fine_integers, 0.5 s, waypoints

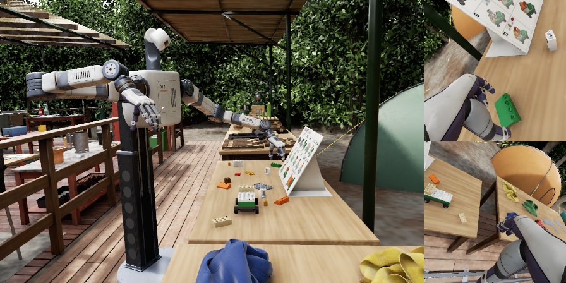R 359 -450 356, 0 0 -100, 100 0 0, 96, tips 15 -12 123, 21 106 124, 4 106 125, -13 107 122, -28 104 102. L 497 586 47, 0 0 -100, -94 35 0, 51, tips 15 -1 124, 15 -91 125, 6 -43 74, -10 -41 66, -21 -39 59. Base. Camera 1095 -1314 468, -48 87 -15, 88 48 -4
35930,-45034,35634,-22216,-22213,4,9600,1496,-1204,12306,2111,10565,12424,396,10633,12532,-1254,10668,12163,-2814,10436,10223,49725,58567,4729,17937,-25743,9,5117,1484,-108,12449,1500,-9123,12532,578,-4327,7429,-962,-4058,6580,-2122,-3943,5939,0,0,0

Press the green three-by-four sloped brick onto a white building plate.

35903,-45044,35633,-22217,-22212,1,9600,1492,-1200,12307,2112,10562,12425,393,10631,12533,-1256,10666,12164,-2815,10434,10224,49685,58607,1934,17958,-25759,-24,5111,1484,-208,12449,1481,-9163,12503,572,-4323,7432,-962,-3958,6591,-2133,-3923,6004,-1,3,0
